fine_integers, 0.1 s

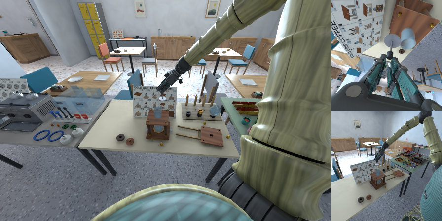R 750 -318 377, 34 54 -77, -85 52 -1, 15. Base. Head -27 41. Camera 125 -38 771, 67 -34 -65, -45 -89 0
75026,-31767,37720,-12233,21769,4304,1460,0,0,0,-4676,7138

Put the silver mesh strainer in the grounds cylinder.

73262,-30020,35086,-12260,21778,4388,20,-2,1,-1,-4671,7139
